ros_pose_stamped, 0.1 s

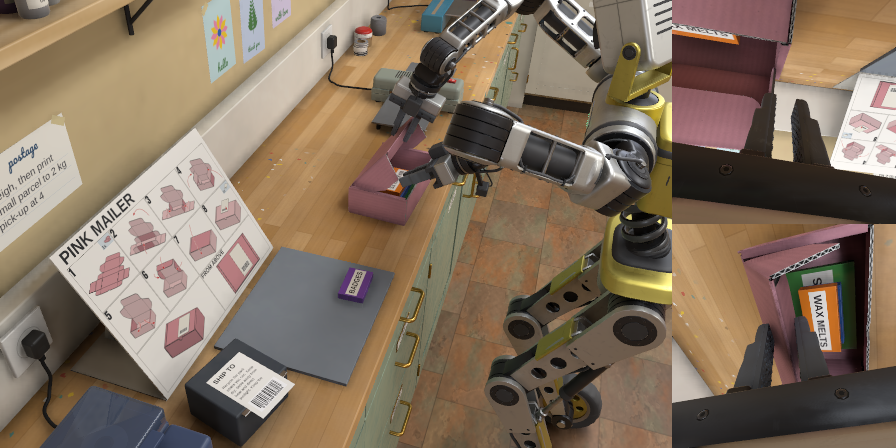R 500 -19 144, 33 0 -94, -94 1 -33, 21. L 434 137 129, 83 1 -55, 3 100 7, 16. Base. Camera 132 1244 862, 31 -74 -60, -92 -39 0
right_pose: {position: {x: 0.5004, y: -0.0188, z: 0.1444}, orientation: {x: -0.694, y: 0.700, z: -0.120, w: 0.118}}
right_gripper: {position: 0.0207}
left_pose: {position: {x: 0.4343, y: 0.1366, z: 0.1285}, orientation: {x: 0.030, y: 0.881, z: 0.022, w: 0.472}}
left_gripper: {position: 0.0160}
base: {forward: 0.0000, left: 0.0000, turn_left: 0.000}

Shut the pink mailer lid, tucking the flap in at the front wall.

right_pose: {position: {x: 0.4896, y: -0.0205, z: 0.1306}, orientation: {x: -0.682, y: 0.688, z: -0.175, w: 0.174}}
right_gripper: {position: 0.0198}
left_pose: {position: {x: 0.4273, y: 0.1722, z: 0.1523}, orientation: {x: 0.124, y: 0.913, z: 0.054, w: 0.385}}
left_gripper: {position: 0.0211}
